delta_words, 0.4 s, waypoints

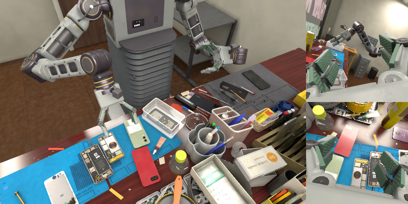R -108 565 396, 30 81 -50, -89 5 -45, 94. L 220 495 702, -87 -24 -43, -21 -62 76, 95. Camera 1505, 1 74 67, 100 -1 0

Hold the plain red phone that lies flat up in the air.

R right 66 down 39 near 31 tipaway 13 cw 5 tipleft 8 close 3 L left 14 up 7 near 20 tipaway 6 cw 9 tipleft 12 close 6
